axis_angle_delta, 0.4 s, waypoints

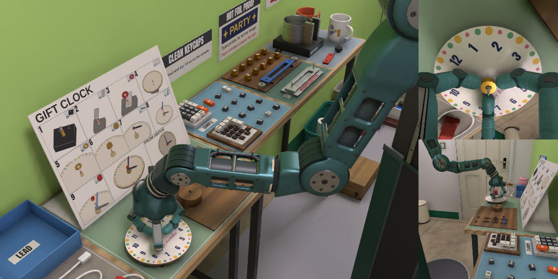R 432 -245 19, 0 1 -100, -65 76 0, 24, tips 0 -20 136, 18 10 137, -17 10 136. Base. Camera 674 491 852, -36 -72 -59, -89 45 0

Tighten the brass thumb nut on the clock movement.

position: 0.0 -0.1 -0.1; rotation: -0.03 -0.06 1.00 5.3; gripper: 0.2; thumb: 0.0 0.7 -0.3; index: -0.9 -0.5 -0.4; middle: 0.8 -0.4 -0.4
base: 0.0 0.0 0.0
